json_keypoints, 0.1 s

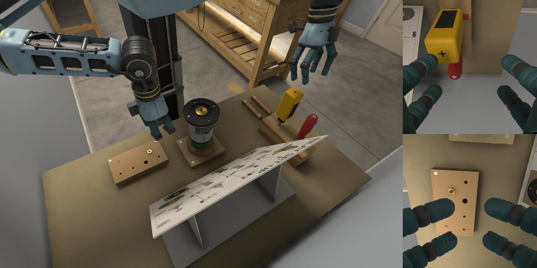R 293 -258 994, 0 1 -100, 99 -15 0, 23, tips 19 -20 109, 19 20 109, -19 20 109, -19 -20 109. L 486 149 1095, 30 -6 -95, 21 98 0, 61, tips 18 38 131, 19 -39 131, -19 -38 131, -19 39 131. Base. Camera 631 -408 1442, -43 42 -80, 67 74 2
{"right": {"points": [293.3, -259.1, 1113.7, 271.7, -254.7, 993.8, 314.6, -261.3, 993.7], "thumb": [18.6, -19.9, 109.0], "index": [18.6, 19.7, 109.3], "middle": [-18.6, 19.8, 109.1], "ring": [-18.6, -20.0, 108.8]}, "left": {"points": [450.7, 156.4, 1209.8, 494.7, 188.5, 1095.4, 478.1, 109.4, 1095.5], "thumb": [18.5, 38.1, 130.9], "index": [18.6, -38.9, 130.6], "middle": [-18.6, -38.5, 131.0], "ring": [-18.6, 38.6, 130.8]}, "base": [0.0, 0.0, 0.000]}

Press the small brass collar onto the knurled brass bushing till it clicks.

{"right": {"points": [277.3, -278.5, 1072.6, 256.6, -285.4, 952.6, 297.5, -270.5, 952.6], "thumb": [18.6, -19.9, 108.9], "index": [18.6, 19.6, 109.1], "middle": [-18.6, 20.1, 108.9], "ring": [-18.6, -20.1, 108.7]}, "left": {"points": [450.6, 156.3, 1209.7, 494.5, 188.1, 1095.3, 478.1, 109.7, 1095.3], "thumb": [18.2, 37.7, 131.2], "index": [18.6, -39.3, 130.7], "middle": [-18.6, -38.8, 131.1], "ring": [-18.6, 38.4, 130.9]}}
